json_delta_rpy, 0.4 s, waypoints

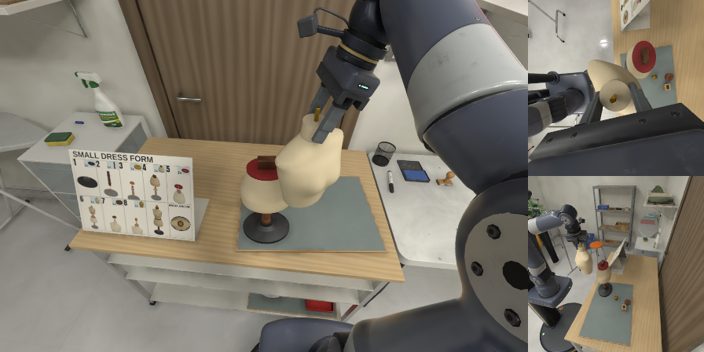R 388 97 1311, -6 33 -94, 98 20 0, 48. Base. Head 5 46. Camera 20 161 1555, 69 6 -72, 9 -100 0

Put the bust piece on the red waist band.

{"arm": {"position": {"x": 40.8, "y": 51.9, "z": 50.8}, "rotation": {"roll": 0.2, "pitch": -0.1, "yaw": -25.3}, "grip": 0.35}, "head": {"pan": -0.1, "tilt": 0.0}}
